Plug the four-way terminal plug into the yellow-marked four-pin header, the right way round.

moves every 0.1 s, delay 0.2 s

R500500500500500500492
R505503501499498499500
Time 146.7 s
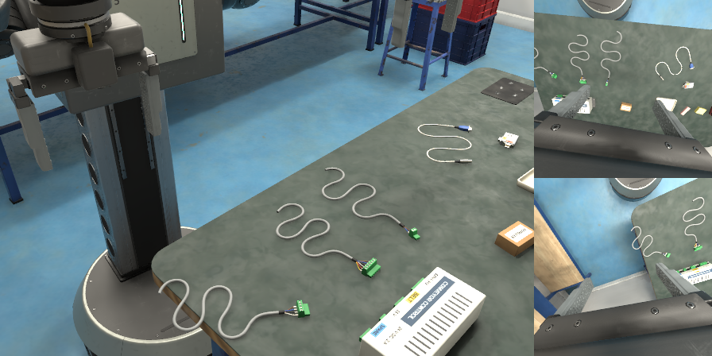C536 R453573362500600500582500557110e404507404 L561573445500600500582500557110e539506504

R513507502498496498484
R523517504496492497500
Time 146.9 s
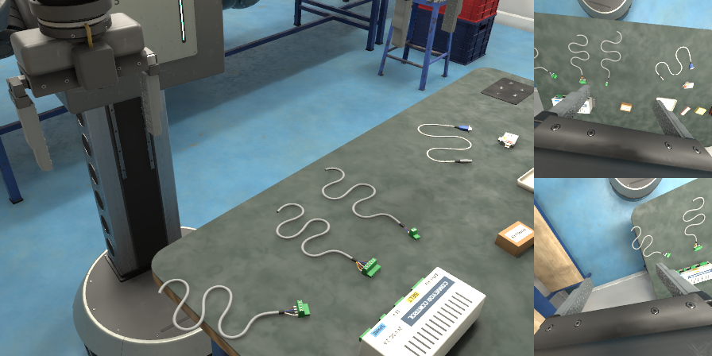C536 R454573362500600500581500558102e404507404 L561573445500600500582500557110e539506504

R532526505494487495492
R536535506493483493500
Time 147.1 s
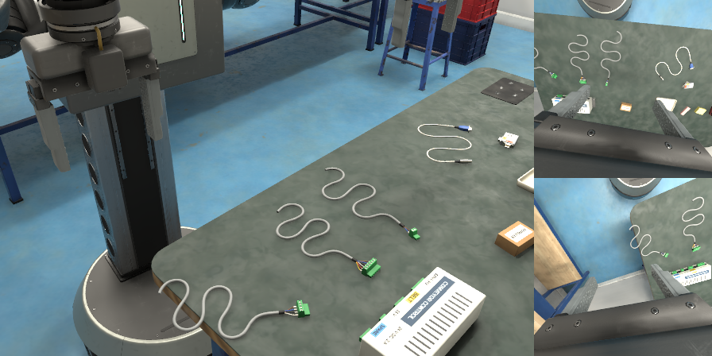C536 R458576362502600497579500562094e404508402 L561573445500600500582500557110e539506504

R537541506492481491492
R535544506492479489500e491527473
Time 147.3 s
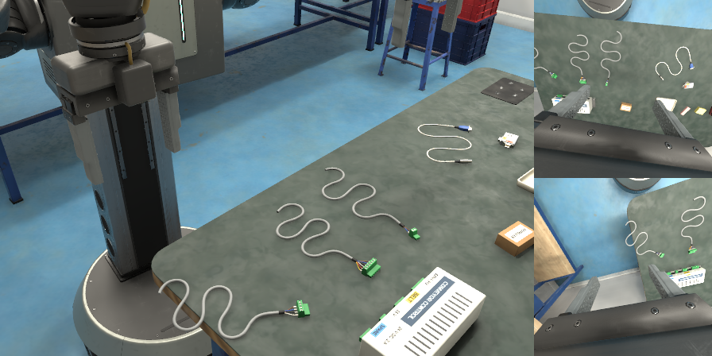C536 R465583363506600493571500570086e404511399 L561573445500600500582500557110e539506504

R532546506492478488492
R530547506492477487500
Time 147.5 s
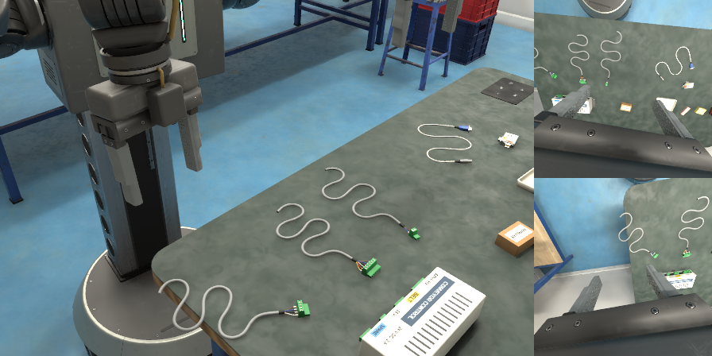C536 R472591365514598489561500579078e403516394 L561573445500600500582500557110e539506504

R529548506493477486492
R529548507495477486500
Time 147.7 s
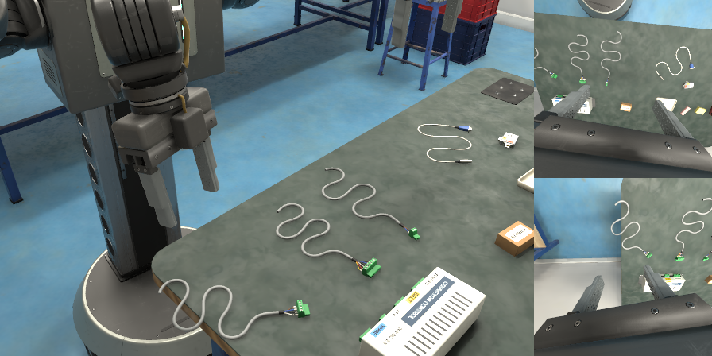C536 R478601366524596487548500588070e401522389 L561573445500600500582500557110e539506504

R528549507496477486492e493539477
R528550507497477485500e496541479
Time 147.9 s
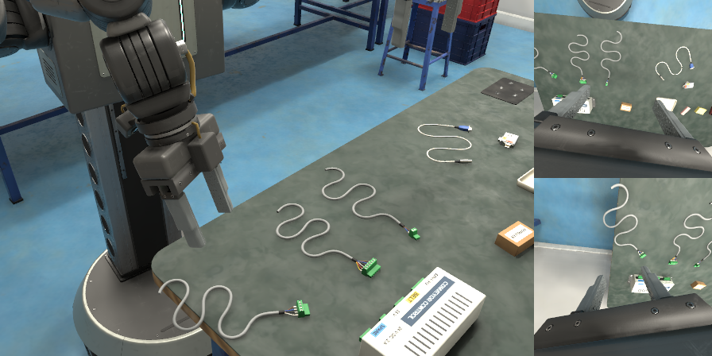C536 R484610367534593487534500594062e400529385 L561573445500600500582500557110e539506504

R528550507498477485492
R528547507499479486500
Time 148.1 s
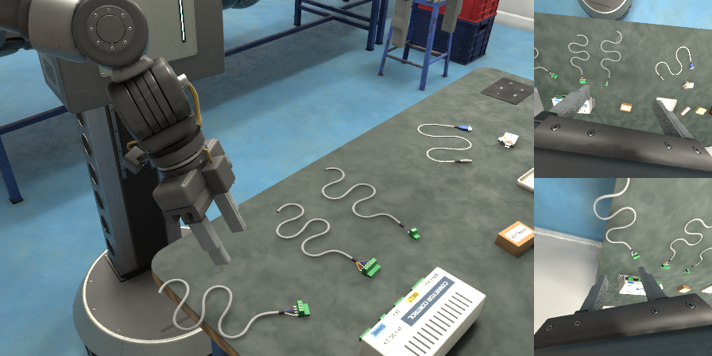C536 R489619368544589491519500598054e399537381 L561573445500600500582500557110e539506504

R528544506499482488500
R525538505500485491500
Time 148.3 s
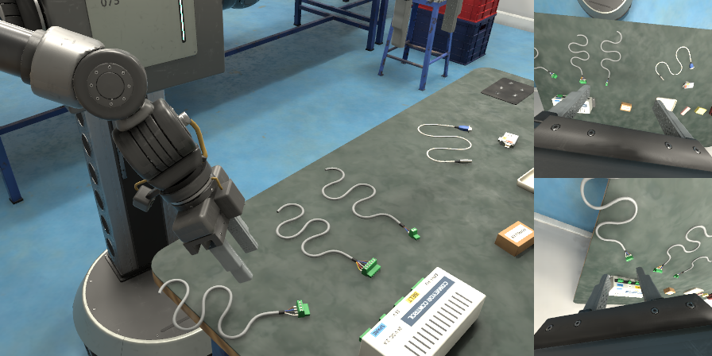C536 R495629370553585498505499600046e400546377 L561573445500600500582500557110e539506504

R522532505500489493500
R517524504500494495500
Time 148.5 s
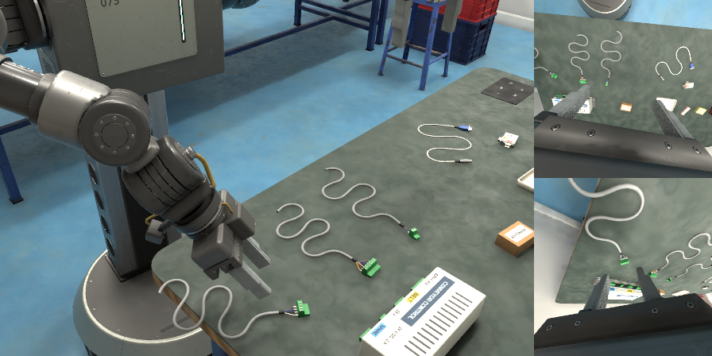C536 R500637371558581504494500600046e402554376 L561573445500600500582500557110e539506504

R513518502e513513502
R508510501500499499500e509507502
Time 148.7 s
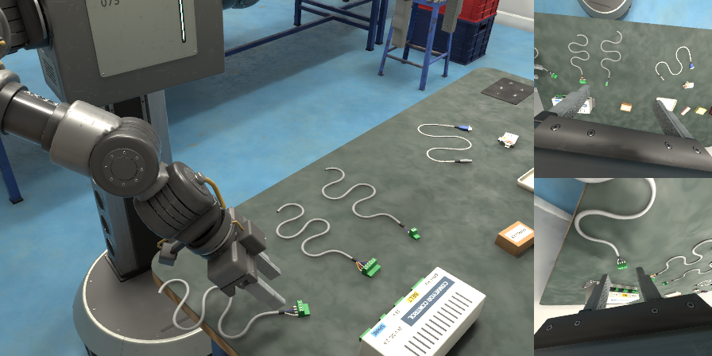C536 R504642371561579507489500599046e405560375 L561573445500600500582500557110e539506504

R503505501e504503501
hold
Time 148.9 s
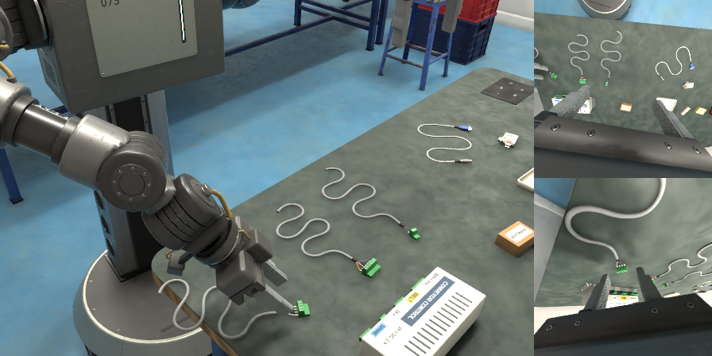C536 R506644372561579507488500599046e407561376 L561573445500600500582500557110e539506504

hold
hold
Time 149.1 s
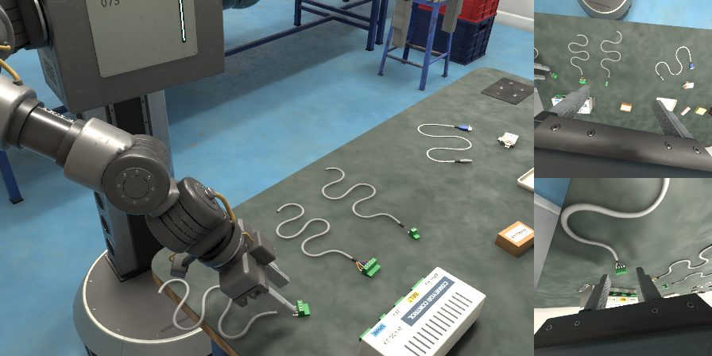C536 R506645372561579508488500599046e407562376 L561573445500600500582500557110e539506504

hold
R501500500500500500495
R504504499
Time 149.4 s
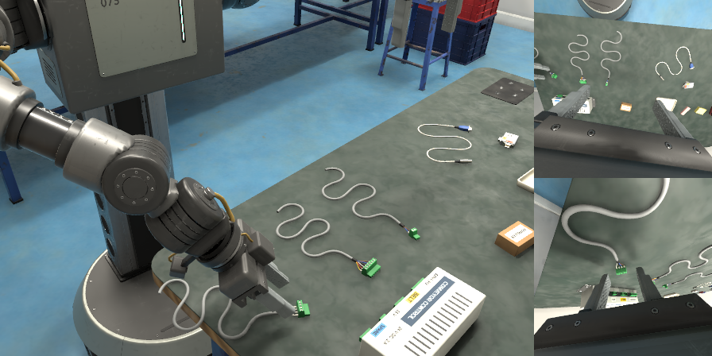C536 R506645372561579508488500599046e407562376 L561573445500600500582500557110e539506504

R508507498500500500491
R509510499
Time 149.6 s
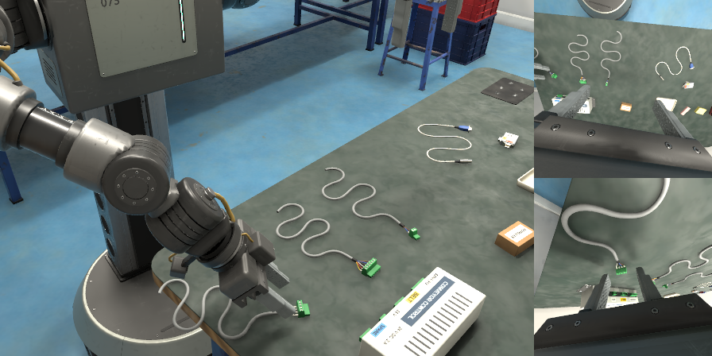C536 R506645371561579508488500599041e407562376 L561573445500600500582500557110e539506504

R509510500499500500495
R507509500
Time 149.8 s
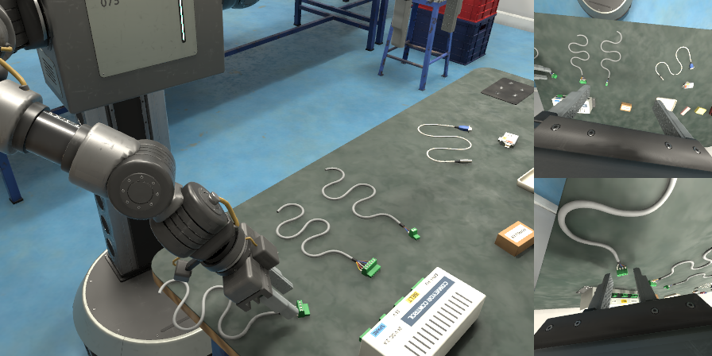C536 R508647371561579508488500599037e410564376 L561573445500600500582500557110e539506504

R506506500
R503503500
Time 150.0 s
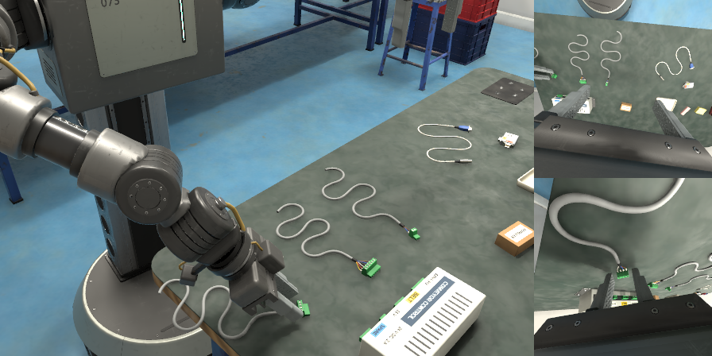C536 R510649371561579507488500599032e411565377 L561573445500600500582500557110e539506504

hold
hold
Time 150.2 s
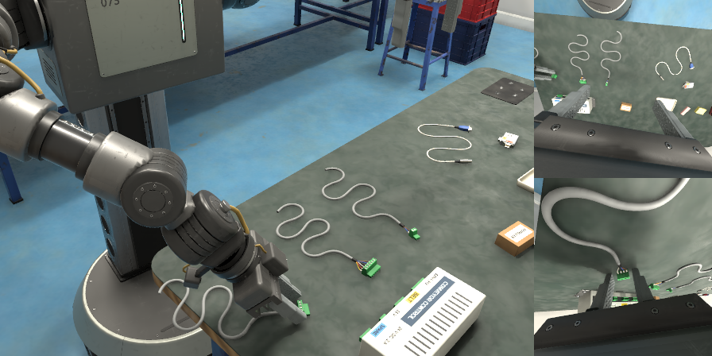C536 R510650371561579507488500599032e412566377 L561573445500600500582500557110e539506504

R500500500500500500468
hold
hold
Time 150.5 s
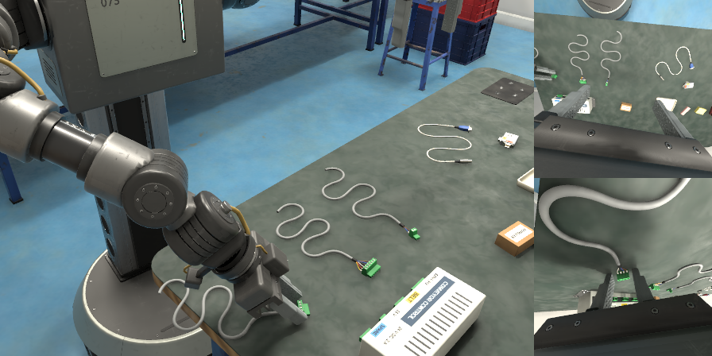C536 R510650371561579507488500599032e412566377 L561573445500600500582500557110e539506504

hold
hold
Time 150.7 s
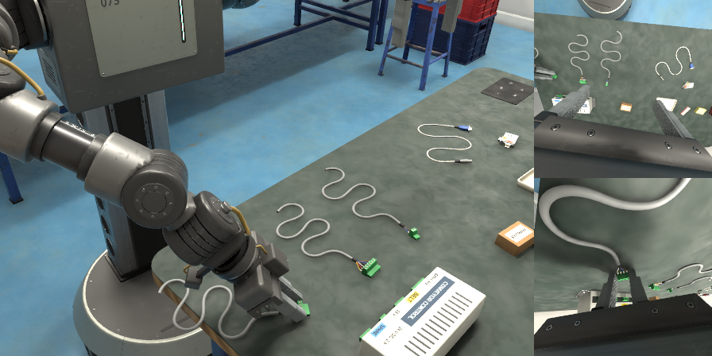C536 R510650371561579507488500599019e412566377 L561573445500600500582500557110e539506504

hold
R501493501500501500500
R503485502500503500500
R508481503500509500500
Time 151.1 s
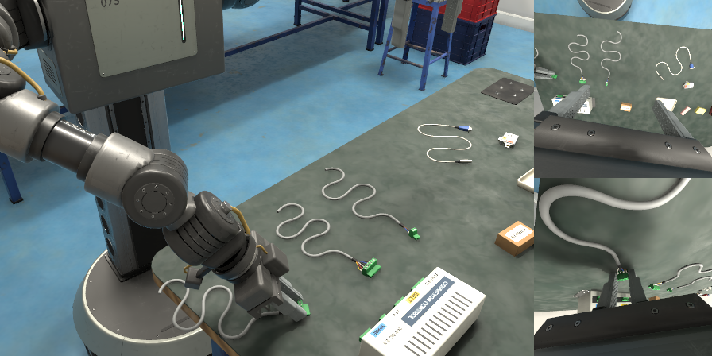C536 R510650371561579507488500599019e412566377 L561573445500600500582500557110e539506504

R513482504500514500500
R516487507500517500500e515490508
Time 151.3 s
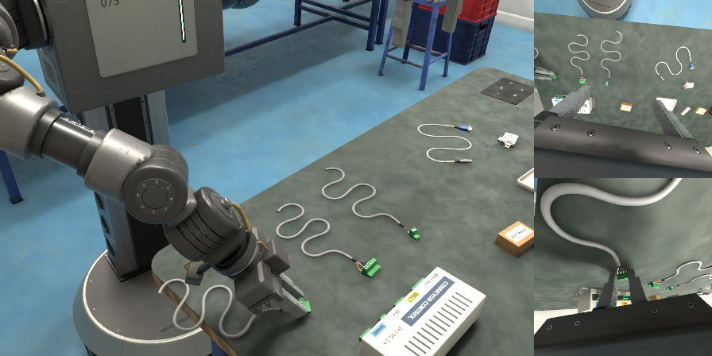C536 R511647371561579505491500600019e412564377 L561573445500600500582500557110e539506504

R517491507500519500500e519492510
R518495507500519500500e523495512
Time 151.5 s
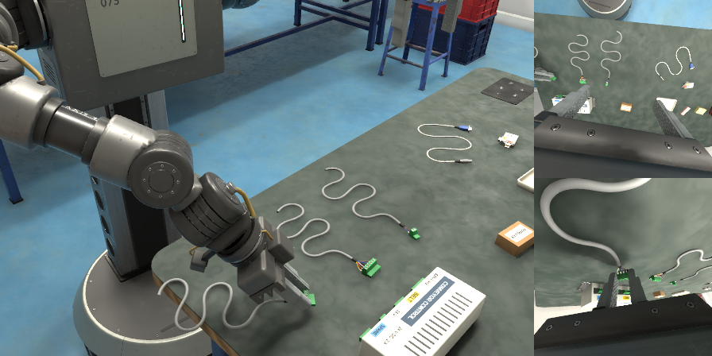C536 R514643372562579499501500600019e415562379 L561573445500600500582500557110e539506504

R517497506500519500500e524498513
R516498506500519500500e525499514
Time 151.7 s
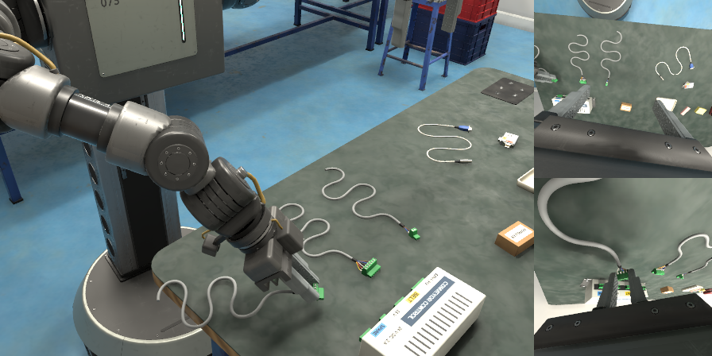C536 R517642374561579491514500599019e419561381 L561573445500600500582500557110e539506504

R515499506499520500500e526501516
R516501506499520500500e529502519
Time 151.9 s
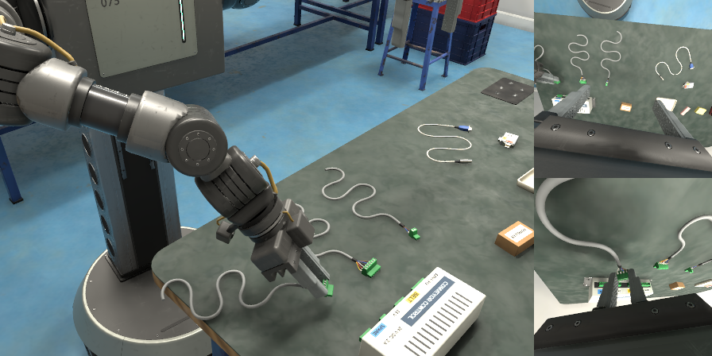C536 R521642375559579484527500596019e424561383 L561573445500600500582500557110e539506504

R516502506499519500500 L500500501
R517502506500519500500
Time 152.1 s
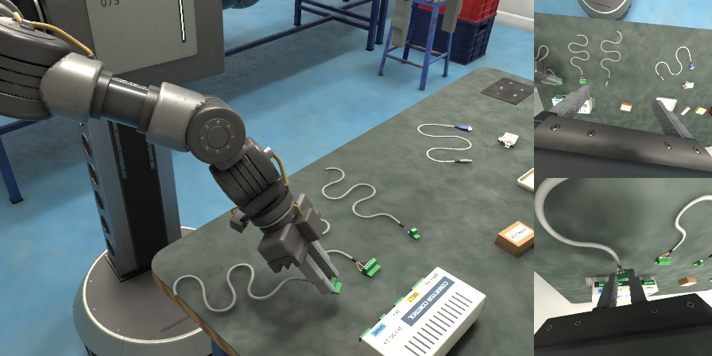C536 R524641376557579475540500592019e430561387 L561573445500600500582500557110e539506504

R517503506500519500500
R517505506500518500500
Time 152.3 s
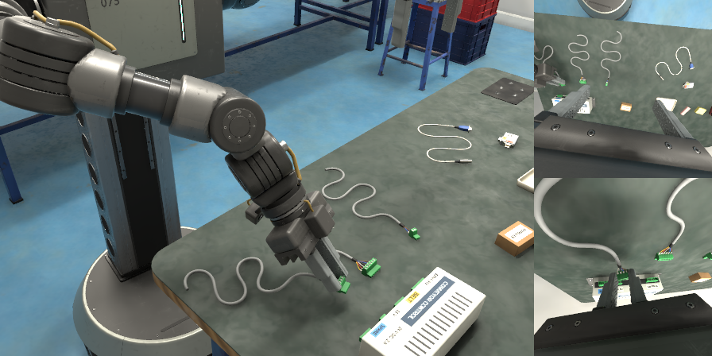C536 R527642377553579468551500586019e436562391 L561573445500600500582500557110e539506504

R518506506500516500500
R518507504499512500500e525520525
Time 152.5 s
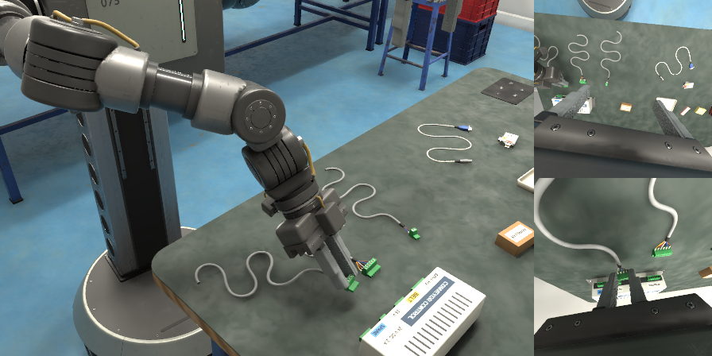C536 R530643378548579462562500579019e442564396 L561573445500600500582500557110e539506504

R519508503499507500500e520523521
R515506498e513519514 Le500500500
